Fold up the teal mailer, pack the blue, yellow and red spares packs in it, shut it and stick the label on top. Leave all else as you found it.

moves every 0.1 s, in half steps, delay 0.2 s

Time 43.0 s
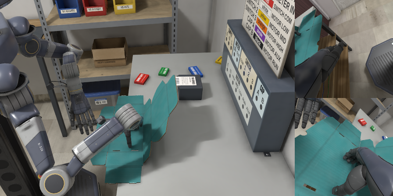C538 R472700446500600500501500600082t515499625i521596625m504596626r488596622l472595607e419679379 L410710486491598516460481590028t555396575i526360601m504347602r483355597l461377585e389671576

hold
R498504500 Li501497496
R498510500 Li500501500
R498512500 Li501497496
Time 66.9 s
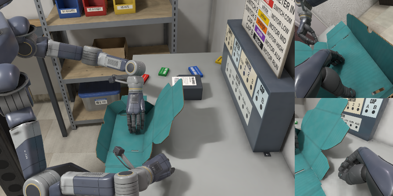C538 R497695404497584555586475544000t515540625i521552626m504551625r488551622l472590609e406684377 L474700467500600500505500600082t515502625i521405626m504405625r488404622l472404606e422658544

Rt500505499i500496499
Rt500503499
R498498502t501504499 L494496503
Ri500499499m500500501
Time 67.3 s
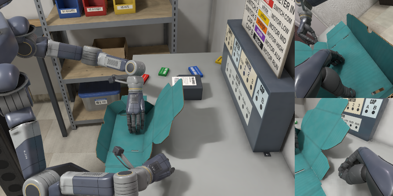C538 R497695404497584555586474544000t515540625i521550626m504549625r488551622l472590609e406684377 L474700467500600500505500600082t515502625i521405626m504405625r488404622l472404606e422658544

Rm500500501
Rt501504499m500501500
Rm500500499
Rt500503499i500501500
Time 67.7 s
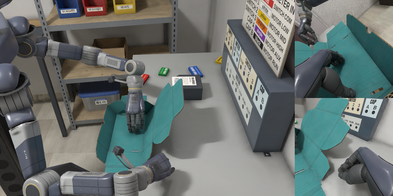C538 R497695404497584555586474544000t514539625i521549625m504550625r488551622l472590609e406684377 L474699467500600500505500600082t515502625i521405626m504405625r488404622l472404606e422658544

Rt500504499
hold
Rt501505498 L498500500
Rt501504498 L498506500
L496512501
Rt501505498i500500499 L496514503
L496520503
L498524502
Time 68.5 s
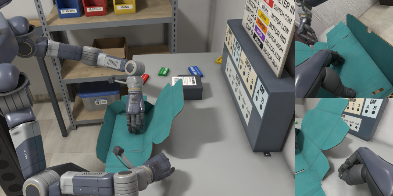C538 R497695404497584555586474544000t514539624i521549625m504550625r488551622l472590609e406684377 L474700466501600499505501600082t515502625i521405626m504405625r488404622l472404606e422658544

Ri500501500 L499528504502502502500
Lt501498500m500498501
Lt500497500m500497502
hold
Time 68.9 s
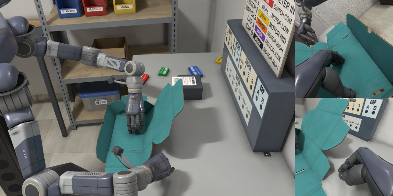C538 R497695404497584555586474544000t514539624i521548625m504550625r488551622l472590609e406684377 L474700466501600499505501600083t515504624i521405626m504406624r488404622l472404606e422658544

hold
R496510533 L497530505t500496501m500496502
R486518559500502500500 L497534505
R463504553498506498500t500505499i501502500 L497538507t500495501
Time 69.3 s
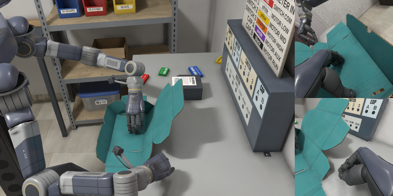C538 R497696406497584555586474544000t514539624i521548625m504550625r488551622l472590609e406685378 L474700466501600499505501600083t515504624i521404626m504406625r488404622l472404606e422658544

R443482533495514497500 L497540507t499494501m499495502
R437470524491524497500t501506498i500501500m500499500 L495542507m499494502
R444470528489530498500t501506498 Lt499493501
R456476547487532498500t501507498i500500499e453532555 L497542507m499493502
